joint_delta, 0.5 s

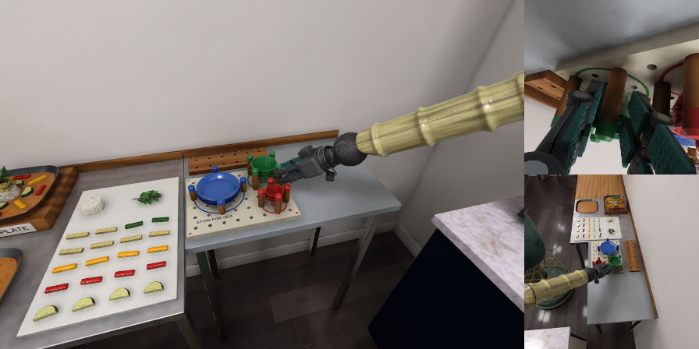R joints 134 42 29 119 -40 -3 147, 744 -123 60, 44 63 -65, -82 57 0, 29. Torso joints 570. Base. Head -4 39. Camera 136 -7 551, 77 -5 -63, -7 -100 0

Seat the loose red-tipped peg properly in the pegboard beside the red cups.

R554516488518514463495500 B500500500
